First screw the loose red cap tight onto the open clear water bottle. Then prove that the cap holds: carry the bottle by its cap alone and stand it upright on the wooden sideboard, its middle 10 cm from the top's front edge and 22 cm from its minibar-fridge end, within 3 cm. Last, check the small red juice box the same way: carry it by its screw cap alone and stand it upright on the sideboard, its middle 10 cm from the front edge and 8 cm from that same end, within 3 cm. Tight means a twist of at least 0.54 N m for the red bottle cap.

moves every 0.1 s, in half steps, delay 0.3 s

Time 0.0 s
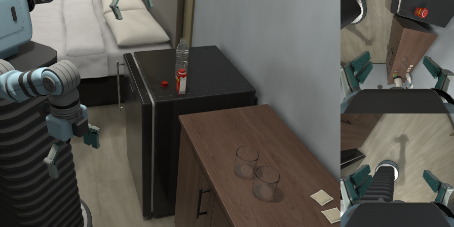C536 R452649404500600500450500414120e402610433 L480609561531594485586479547120e426559618

hold
L499500496498500500500
L500504482488496503500
L501506459473490508500
L504506434454482516500
L508502408435472523500
L517490392419462531500
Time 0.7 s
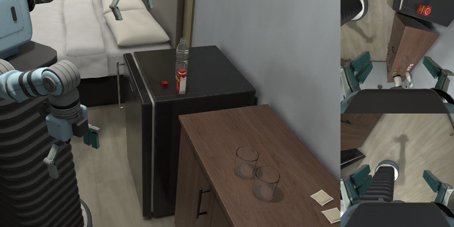C536 R452649404500600500450500414120e402610433 L480610558530593480585484551120e427559618

L530470387405450542500
L553450398393438553500
L583436422383426563500
L617436465377416573500
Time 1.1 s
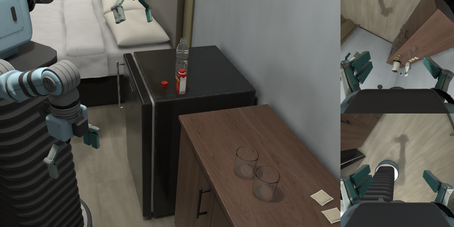C536 R452649404500600500450500414120e402610433 L482609538522579443569529566120e431564618

L648454520376408579500
L667490579375400583500
L670540638378392585500
L646596684387388581500
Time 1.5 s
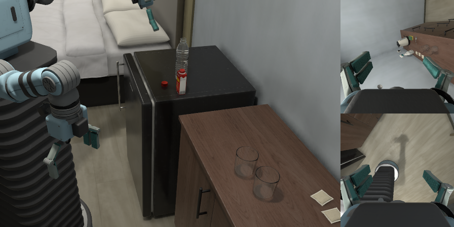C536 R452649404500600500450500414120e402610433 L501597526539528412502595531120e436578619

L606648718394382577500
L547680725411384569500
L493698723422384563500
L445692701438390553500
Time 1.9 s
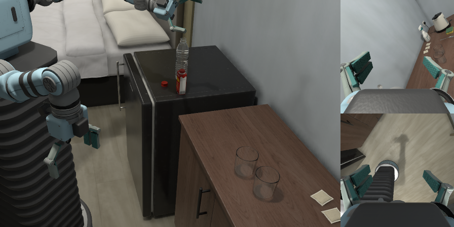C536 R452649404500600500450500414120e402610433 L535610557588505454461562432120e437598620

L412670665457402545500
L399644633468414538500
L408606594480434529500
L428570563489452523500
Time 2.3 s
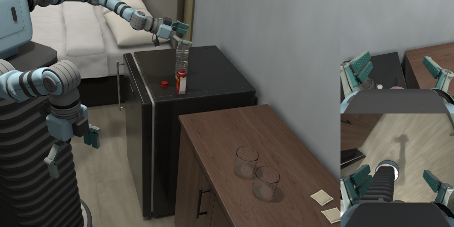C536 R452649404500600500450500414120e402610433 L532651601591537519518506402120e432610621

L456538534495472513500
L483514514499488506500
hold
L498500500
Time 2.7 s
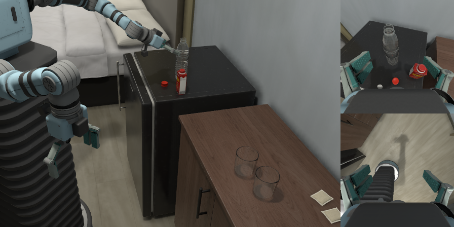C536 R452649404500600500450500414120e402610433 L516670618570555545554499416120e427616621

hold
L501502504500500500491
L511508512
L521518522500500500478
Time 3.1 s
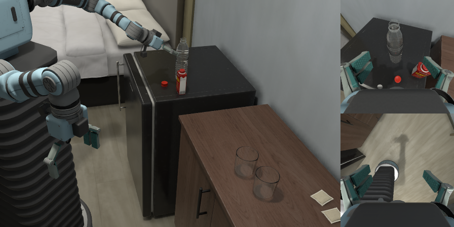C536 R452649404500600500450500414120e403610433 L514672620567557548559500419120e427617621

L531528530
L537534535500500500482
L539530536
L538524534500500498491
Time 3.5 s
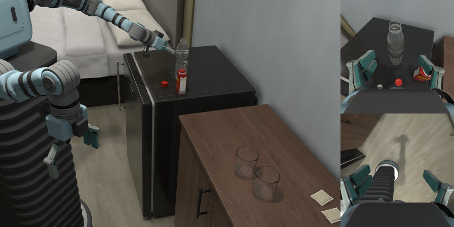C536 R452649404500600500450500414120e403610433 L516674623566557548559500419104e427621619

L535516529
L532512526
L529508520502500498497
L522504514502500500473
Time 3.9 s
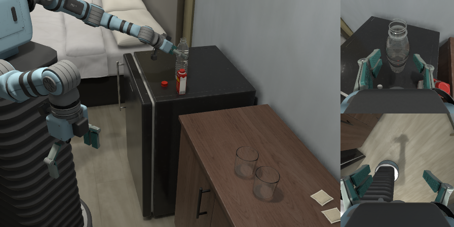C536 R452649404500600500450500414120e402610433 L526681631566558548559500419081e430630611

L510500508
hold
hold
hold
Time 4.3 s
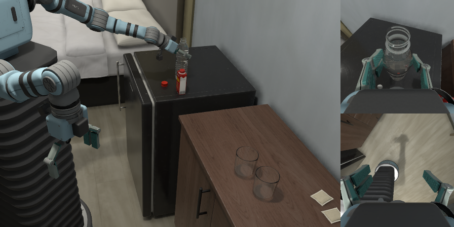C536 R452649404500600500450500414120e402610433 L532683635566558548559500419062e435633605

L500490500
L500478500
L500468500
L498464500
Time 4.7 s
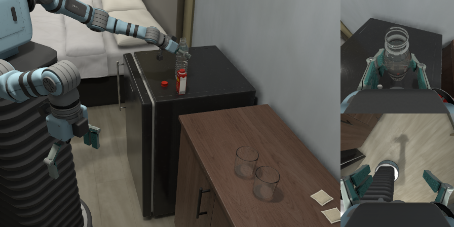C536 R452649404500600500450500414120e402610433 L531683635566558548559500419057e436633604

L498472498
hold
hold
hold
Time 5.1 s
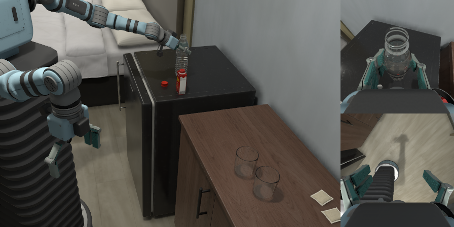C536 R452649404500600500450500414120e403610433 L532677636566558548559500419057e435630607

hold
hold
hold
L495492497
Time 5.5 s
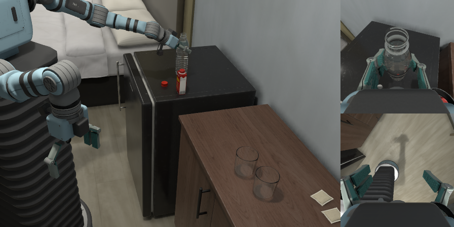C536 R452649404500600500450500414120e403610433 L532677636566558548559500419057e435630608

hold
hold
hold
R500504502502498498500 L493492495500494500500
